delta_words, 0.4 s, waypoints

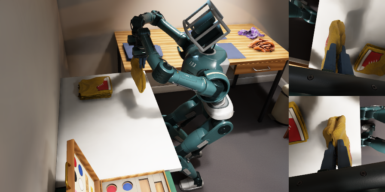R -19 827 1450, -3 100 1, 96 2 27, 5. L 16 838 1327, 0 100 2, -96 0 -27, 6. Base. Camera 1100, 2 63 78, 100 -4 0

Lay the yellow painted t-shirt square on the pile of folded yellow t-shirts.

R right 0 tipaway 0 close 3 L right 0 tipaway 0 close 2 B594472471
